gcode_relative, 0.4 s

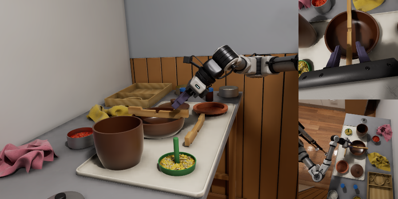R 666 318 114, 63 38 -68, 52 -85 0, 40. Camera 92 984 375, 71 -66 -26, -69 -71 -8

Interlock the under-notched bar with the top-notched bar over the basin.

G91 G1 X-10.7 Y-16.8 Z13.8 A0.1 B-0.5 C15.6 S40.2
